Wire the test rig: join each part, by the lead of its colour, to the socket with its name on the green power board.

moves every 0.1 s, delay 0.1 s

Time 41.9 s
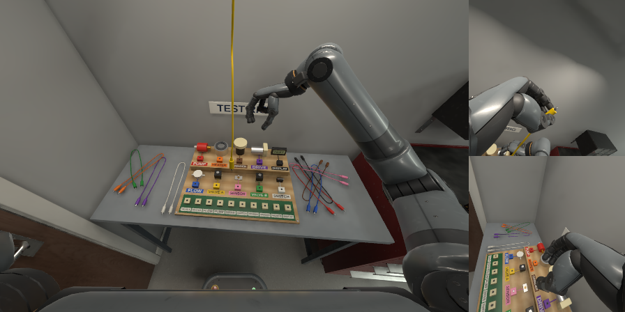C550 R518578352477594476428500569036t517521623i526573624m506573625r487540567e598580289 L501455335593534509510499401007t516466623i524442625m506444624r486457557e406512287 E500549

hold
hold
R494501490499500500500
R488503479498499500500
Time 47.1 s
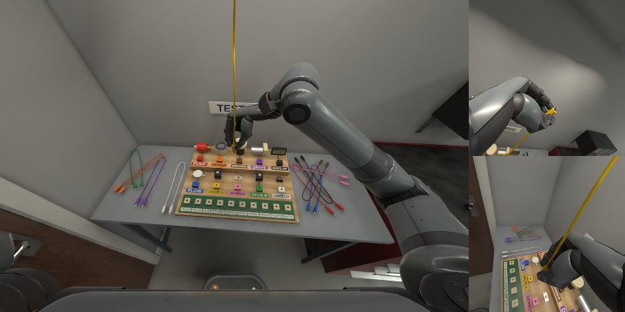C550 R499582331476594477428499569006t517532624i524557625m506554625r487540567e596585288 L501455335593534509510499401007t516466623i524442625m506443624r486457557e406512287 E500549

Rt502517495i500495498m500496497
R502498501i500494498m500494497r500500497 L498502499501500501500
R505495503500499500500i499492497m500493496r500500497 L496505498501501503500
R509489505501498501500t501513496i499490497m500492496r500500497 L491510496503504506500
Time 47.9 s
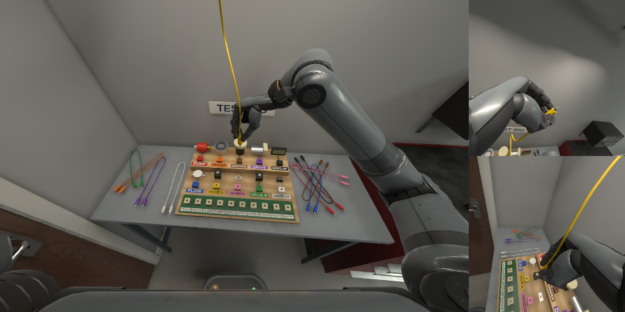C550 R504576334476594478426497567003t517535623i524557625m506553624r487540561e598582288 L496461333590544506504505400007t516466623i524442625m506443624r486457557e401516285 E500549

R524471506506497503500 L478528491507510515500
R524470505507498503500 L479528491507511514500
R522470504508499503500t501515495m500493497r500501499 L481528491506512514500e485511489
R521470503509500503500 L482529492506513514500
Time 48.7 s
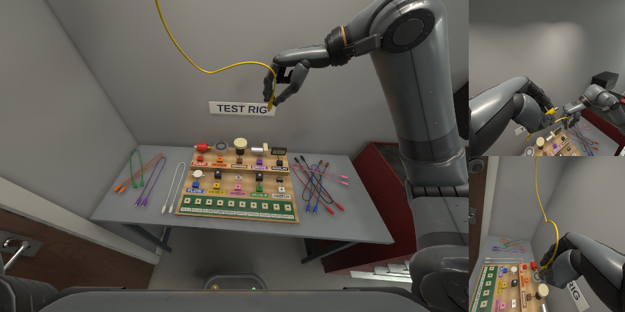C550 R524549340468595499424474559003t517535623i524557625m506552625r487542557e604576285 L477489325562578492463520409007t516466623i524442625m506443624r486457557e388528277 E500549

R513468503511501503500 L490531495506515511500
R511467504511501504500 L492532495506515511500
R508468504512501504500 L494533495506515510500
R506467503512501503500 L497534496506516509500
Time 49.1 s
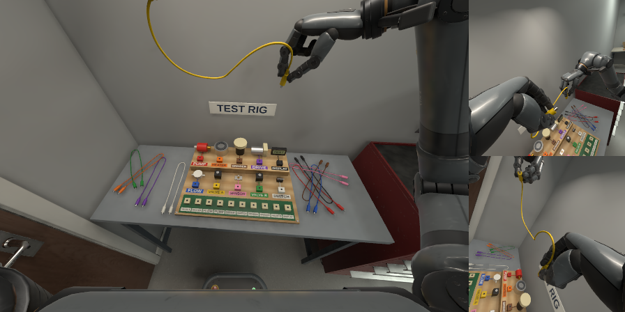C550 R530535342463592516426461555003t517536623i524557625m506552625r487542557e606572285 L472504322546588487441520422007t516466623i524442625m506443624r486457557e385534276 E500549

R503466502512501503500 L499536496506516509500m500505498
R500466503512501503500 L502536497506516508500
R497466503513500504500 L505536497506517507500e500515504
R494466502513500504500 L508536498507517507500e501514505
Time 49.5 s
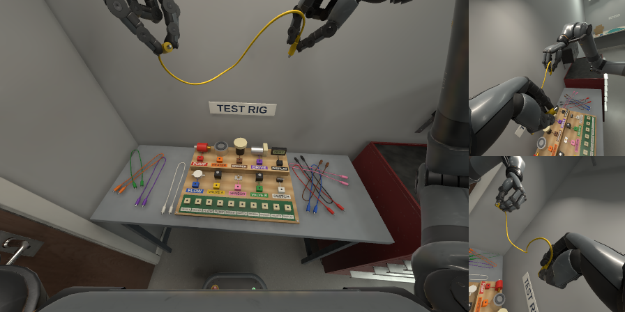C550 R531520344459585533429448547003t517536623i524557625m506552625r487542557e605568288 L471520320531594487421517441007t516466623i524442625m506443624r486457557e383541276 E500549

R491466502513500503500 L511536500507517506500e505514510
R488466502513500503500 L514536501506517506500e506515511
R486467502513500503500 L516536501505517505500
R484467502512500503500 L518535502505517505500
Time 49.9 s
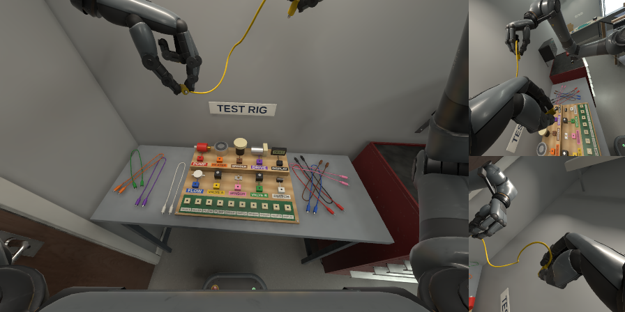C550 R527504345455575549432436536003t517536623i524557625m506552625r487542557e602563292 L476536320518598490407514465007t516466623i524442625m506443624r486457557e385547280 E500549

R482467501512499503500 L520535503505518505500
R480468500513499503500 L522535504505518504500
R480468501513499503500 L523534504504518504500
R478468500513499503500 L523534504504518504500
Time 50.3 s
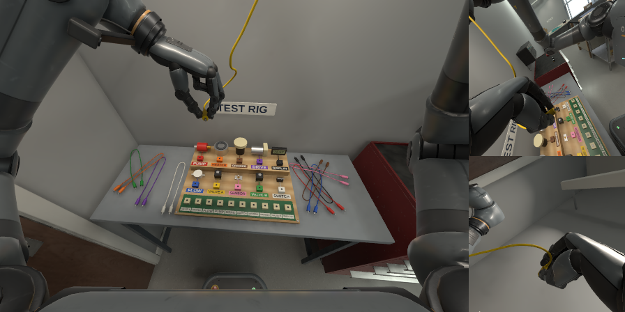C550 R519489346452563561434428522003t517536623i524557625m506552625r487542557e597556297 L484551322509599494401509492007t516466623i524442625m506443624r486457557e391554287 E500549

R477469500513499503500 L523534505504518504500
R479472500512499503500 L522531505503517503500
R481475501510499502500 L519527504503515503500
R486481500508499501500 L514520503502511502500
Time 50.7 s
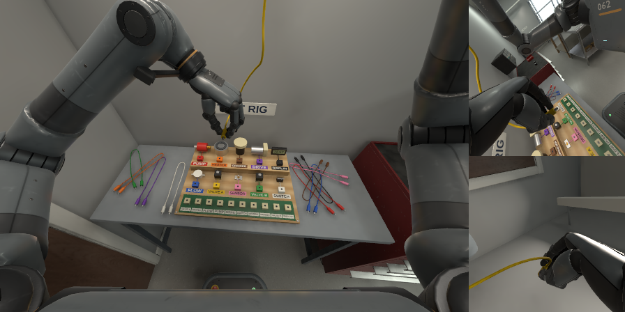C550 R509475346449549571437423507003t517536623i524557625m506553625r487542557e590550301 L494566324502600497402503520007t516466623i524442625m506443624r486457557e401560296 E500549

R490487499505499501500 L510513502501507502500
R494493499503500501500 L506507501501504501500
R498497499
hold
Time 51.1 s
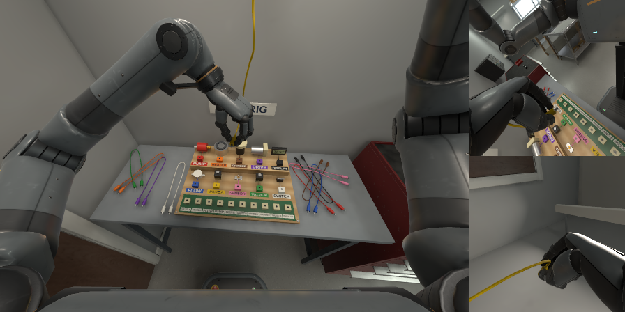C550 R505469347447542574438422500003t517536623i524557625m506553625r487542557e586546303 L498572325499600499405499531007t516466623i524442625m506443624r486457557e406562299 E500549

hold
L499500499500500500500
hold
L500500500t501492498i500504499m500503499
Lt500499500i500501500m500501500
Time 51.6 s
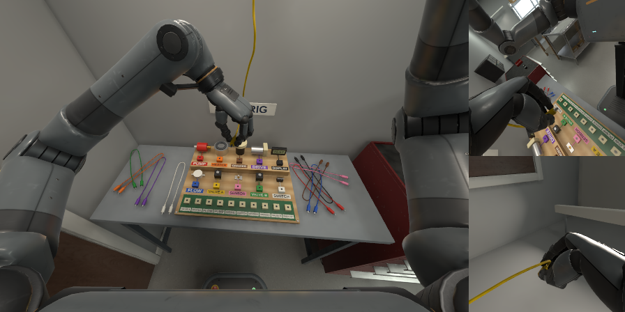C550 R505469347447542574438422500003t517536623i524557625m506553625r487542557e586546303 L498572325499600500405499532007t516466623i524442625m506443624r486457557e406562299 E500549

Lt500501500i500499500m500499500
Lt500501500i500498500m500498500
Lt500502500i500497500m500497500
Lt500507500i501492500m500492500r500502504
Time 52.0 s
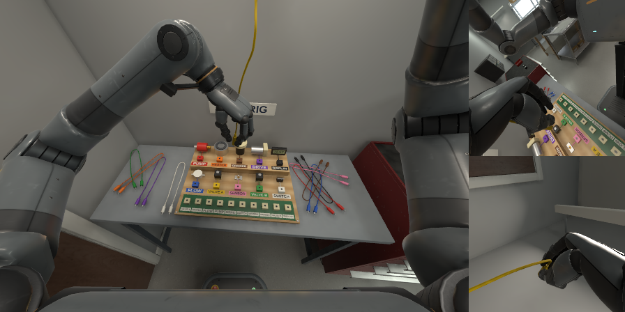C550 R505469347447542574438422500003t517536623i524557625m506553625r487542557e586546303 L498572325499600500405499532010t516467624i525440625m506442625r486457557e406562299 E500549

Lt501512500i501488499m500487500r500502506
Lt501511500i501488500m500488500r500502507
Lt501507500i501492500m500492500r500501505
Li500497500r500500504
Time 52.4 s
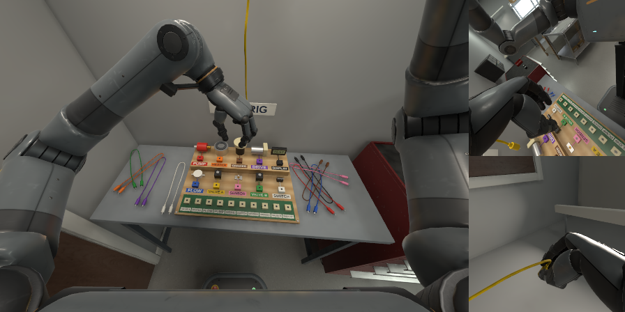C550 R505469347447542574438422500003t517536623i524557625m506553625r487542557e586546303 L498572325499600500405499532031t517477624i526430625m506430625r487459562e406562299 E500549

hold
hold
Lr500500501
hold
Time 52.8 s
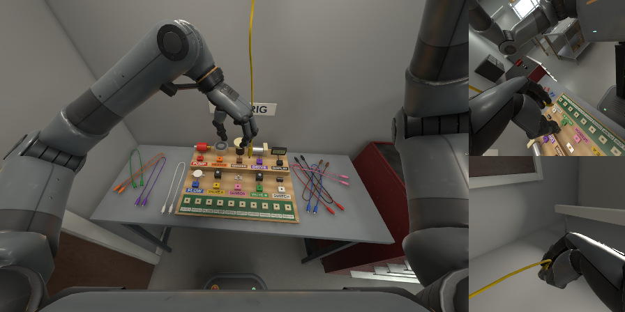C550 R505469347447542574438422500003t517536623i524557625m506553625r487542557e586546303 L498572325499600500405500532037t517480624i526427625m506427625r487459566e406562299 E500549

hold
hold
L497500501
L491499503
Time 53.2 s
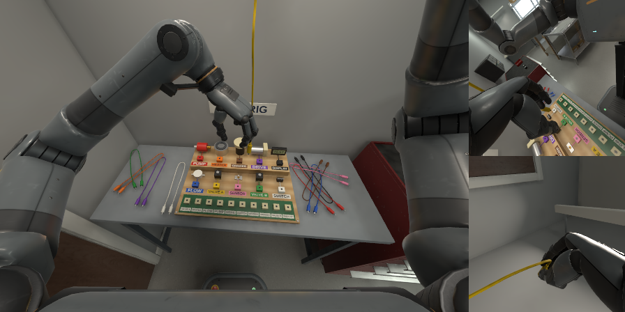C550 R505469347447542574438422500003t517536623i524557625m506553625r487542557e586546303 L498572326499600500405499532037t517480624i526427625m506427625r487459567e406562299 E500549

L482498506
L473497509e485496490
L465496512
L458496515
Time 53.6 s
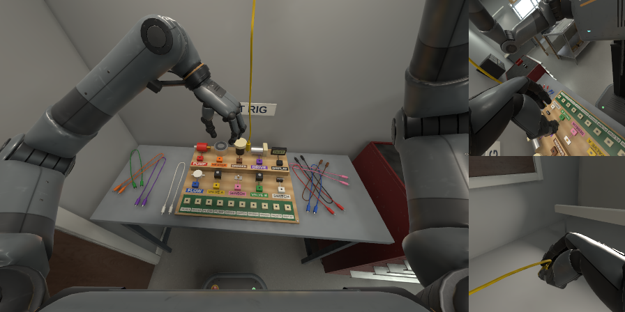C550 R505469347447542574438422500003t517536623i524557625m506553625r487542557e586547303 L489572329499600500405500532037t517480624i526427625m506427625r487459567e402562296 E500549

L459497516499497500500
L466499516498495500500
L478501516496492500500
L489502516495488500500
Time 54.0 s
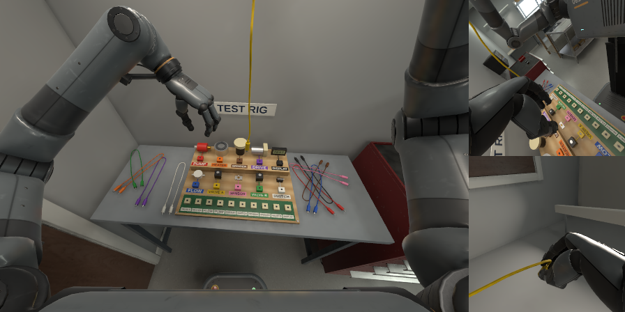C550 R505469347447542574438422500003t517536623i524557625m506553625r487542557e587547303 L473571336500600498404501527037t517480624i526427625m506427625r487459567e395561291 E500549

L498504516495485500500
L503506516494484500500
L504506515494483499500
L504505515494483499500
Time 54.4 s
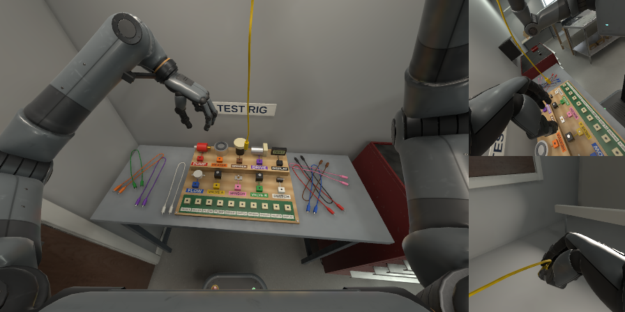C550 R505469347447542574438422500003t517536623i524557625m506553625r487542557e586547303 L472573341502599490400503507037t517480624i526427625m506427625r487459567e395562290 E500549

L504506515494483499500
L504506515494483499500
L504506515494482499500
L504506515494482499500e499497500
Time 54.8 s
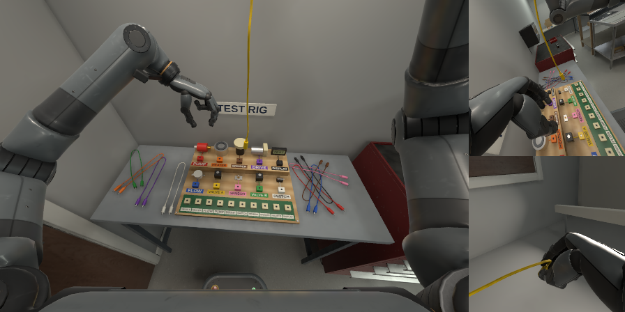C550 R505469347447542574438422500003t517536623i524557625m506553625r487542557e586547303 L474576349508598480403503478037t517480624i526427625m506427625r487459567e395562291 E500549

L504506514495483499500
L504505514495484499500
L508505511495485499500
L514504506495487499500
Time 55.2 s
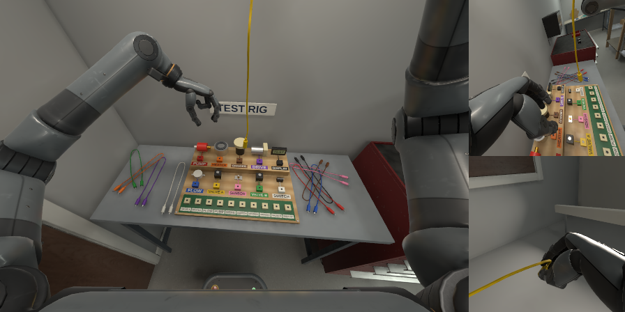C550 R505469347447542574438422500003t517536623i524557625m506553625r487542557e586546303 L476578355515595474411501454037t517480624i526427625m506427625r487459567e395561291 E500549

L519503501497490499500
L522502496498493500500
L521501493499496500500
L517501493
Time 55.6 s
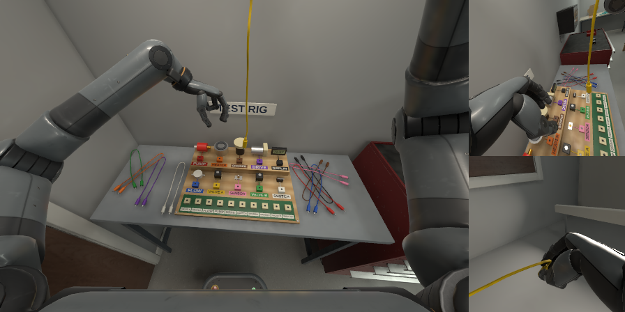C550 R505469347447542574438422500003t517536623i524557625m506553625r487542557e586546303 L485579355519594472419499442037t517480624i526427625m506427625r487459567e397562292 E500549

L511500495
hold
hold
hold
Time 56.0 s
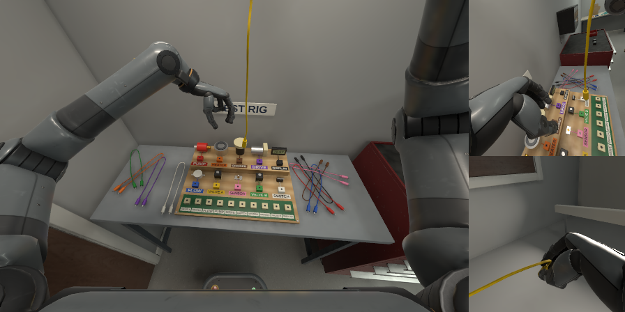C550 R505469347447542574438422500003t517536623i524557625m506553625r487542557e586546303 L489579353520594472419499441037t517480624i526427625m506427625r487459567e399562294 E500549

L510503488
L521506476500500499500
L526507471
L524506473
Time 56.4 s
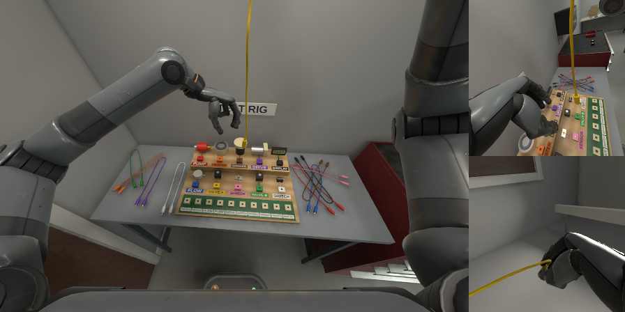C550 R505469347447542574438422500003t517536623i524557625m506553625r487542557e586546303 L494581347520594472419500441037t517480624i526427625m506427625r487459567e398564293 E500549

L515504484
hold
hold
L499500500
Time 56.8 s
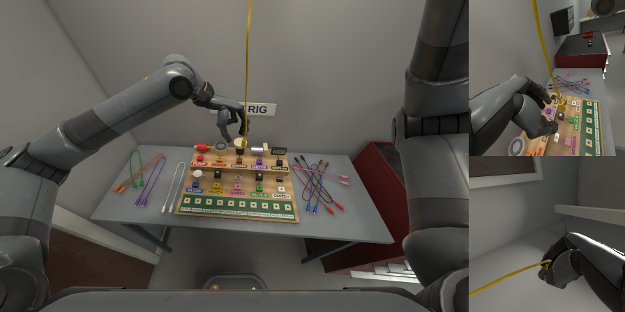C550 R505469347447542574438422500003t517536623i524557625m506553625r487542557e586546303 L499582341520594472419500441037t517480624i526427625m506427625r487459567e399565293 E500549

hold
hold
L509500493499500500500t500497500i500503500m500503500
L517500487499500501500t500495500i499506500m500505500
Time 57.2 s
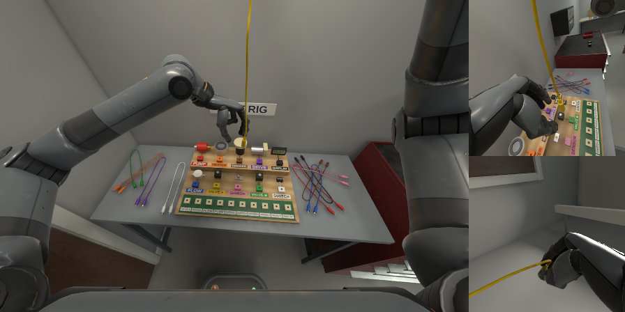C550 R505469347447542574438422500003t517536623i524557625m506553625r487542557e586546303 L500582341520594472419500441037t517480624i526427625m506427625r487459567e399565293 E500549

L515500487499500501500t500495500m500505500
L509499491t500495500i499506500m500505500
L504500495t500496500i499506500m500505500
Lt500496500i499506500m500505500
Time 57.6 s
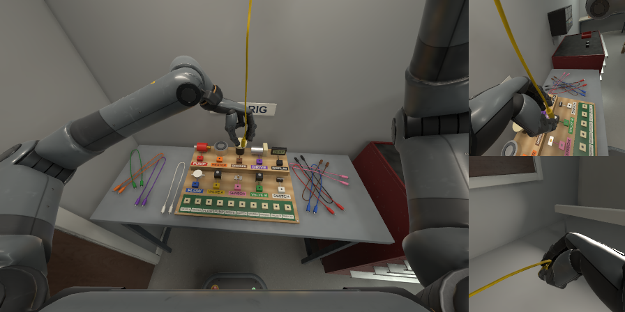C550 R505469347447542574438422500003t517536623i524557625m506553625r487542557e586546303 L505582336519594471419498441024t517474624i525434625m506433625r487459567e401565295 E500549

L499500500t500496500i499506500m500505500
Lt500495500i499506500m500505500
Lt500495500i499506500m500506500
L500500500t500495500i499507500m500506500
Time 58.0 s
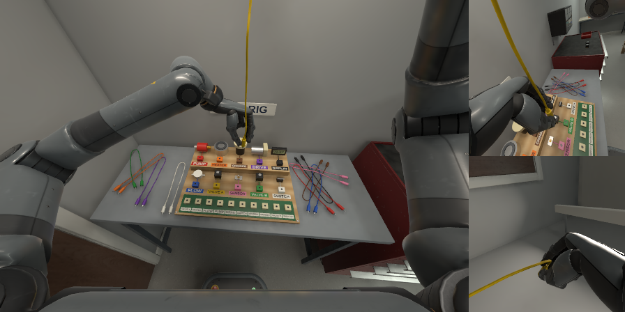C550 R505469347447542574438422500003t517536623i524557625m506553625r487542557e586546303 L505582336520594471419498441013t517469624i525441625m506439625r487459567e401565295 E500549

Lt500495500i499507500m500506500
L499500500t500500499i500502499m500506500
Lt500496499i500505498m500501499
Lt501489497i499507497m500502498r500500498
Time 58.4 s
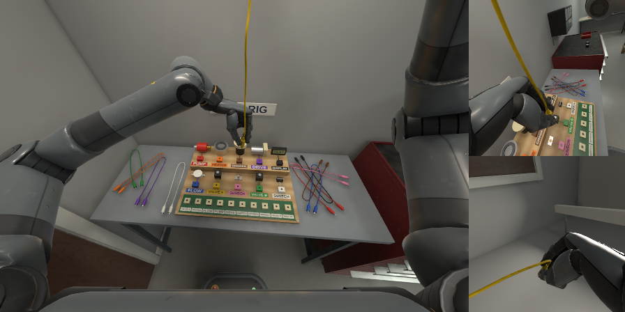C550 R505469347447542574438422500003t517536623i524557625m506553625r487542557e586546303 L505582336520594471419498441007t516469624i524445626m506446625r487459567e401565295 E500549

Lt502483495i499509497m500504497r500500497
Lt502486496i499508497m500504498
Lr500500497
R500503499499499500500t503521492i499488495m500490494r500501500 L498499500t503484495i499511496m500506497r500500497
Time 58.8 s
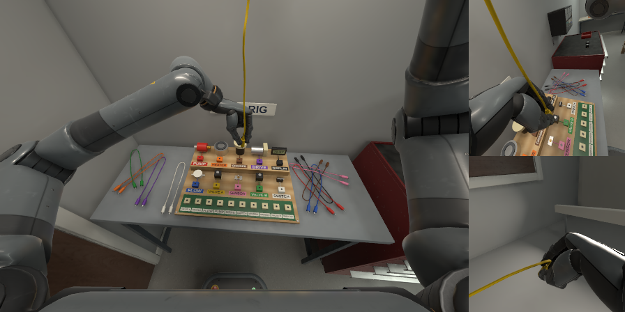C550 R505469347447542574438422500003t517536623i524557625m506553625r487542557e586546303 L505582336520594471419498441004t516466623i524445625m506445624r487459564e401565295 E500549

R501508498497499499500t503522491m500489494 L494499500500500498500t504483495
R503517496494498497500 L489499500500501497500r500500497
R505528494491497496500 L484498500501501497500m500507497
R507537492488497495500 L480498500501500496500e485499486
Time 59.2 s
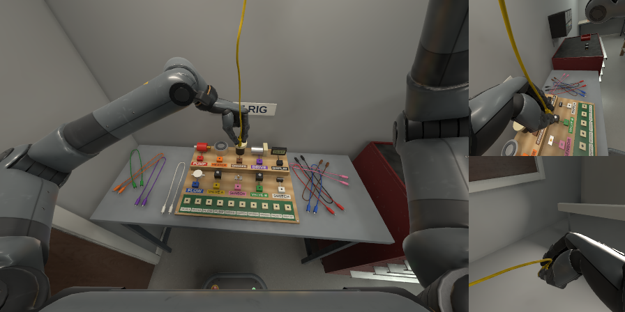C550 R505473346447546571436423502002t517536623i524557625m506552624r486543557e588548302 L503582336522593471419500442004t516466624i524445626m506445624r487459561e399566293 E500549

R507544491485496494500 L477499501501500495500i499512495r500499497e482501482
R507549490484495493500 L473500501501501495500e480502479
R506551491483495492500 L467501500501501494500
R504550492483495492500 L464501500502501494500
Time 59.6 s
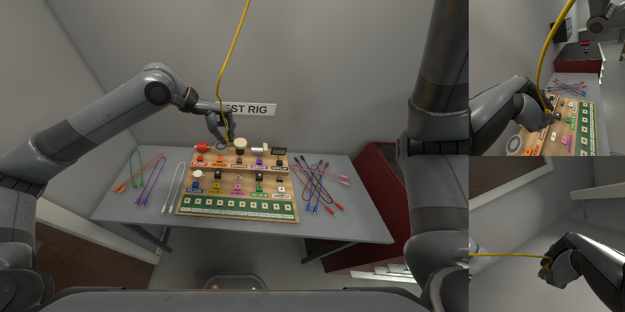C550 R509495341448566554429432515002t517537623i524558625m506552625r486543557e593556299 L491582337529592473419508442004t516466624i524445625m506446624r487458557e391566285 E500549

R502552493483495492500 L463503500502501495500t503482493m500507496r500499499
R501552494484495492500 L464505501502500496500t504480492i499513495
R500552496484496492500 L465506501502500497500t504482493i499512495
R497552497485496493500 L466508500502501498500t504483495i499511496m500506497
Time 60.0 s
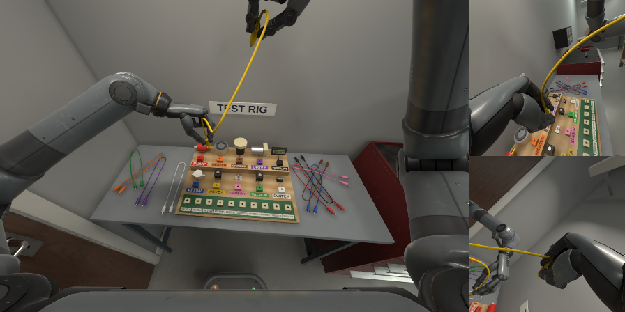C550 R510519338454583532420446525002t517537623i524558625m506552625r486543557e597565295 L475583337536590476419517443004t516465623i524445625m506446624r486458556e382567273 E500549

R495552499485496493500 L466511500503501499500t504482494i499513495m500507496
R493552500486497493500 L466513500503500500500t503484495i499512496m500506497
R490553500486498493500 L466514500502500501500
R487552500488499494500 L468514500502501501500
